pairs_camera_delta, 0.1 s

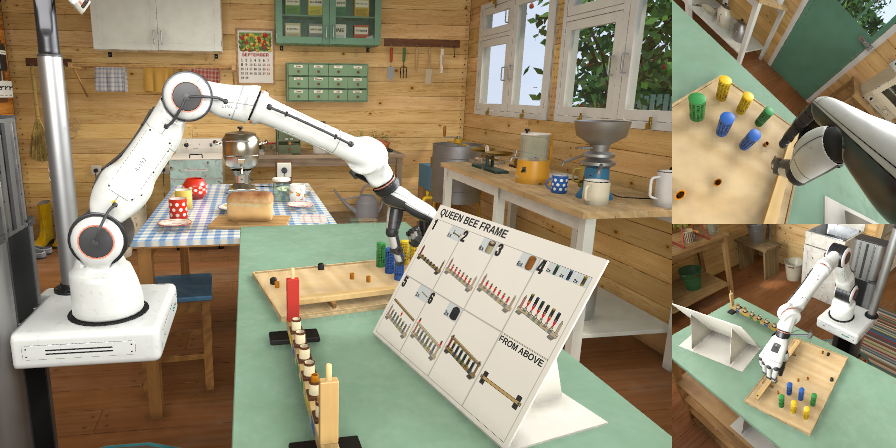R 184 83 1384, -2 98 22, 94 -5 33, 10, tips 22 44 176, 22 89 178, 9 62 105, -14 57 93, -31 55 84. Base. Camera 486, 1 -97 -23

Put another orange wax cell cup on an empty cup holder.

position x=+17 y=+12 z=+25 rotation rx=+0.3 ry=+0.2 rz=-0.7 grip=-1 thumb thumb_x=+0 thumb_y=+0 thumb_z=+0 index index_x=+0 index_y=+0 index_z=-1 middle middle_x=-1 middle_y=+0 middle_z=+0 ring ring_x=+0 ring_y=+0 ring_z=+0 little little_x=+0 little_y=+0 little_z=+0 | base forward=+0 left=+0 turn_left=+0.0
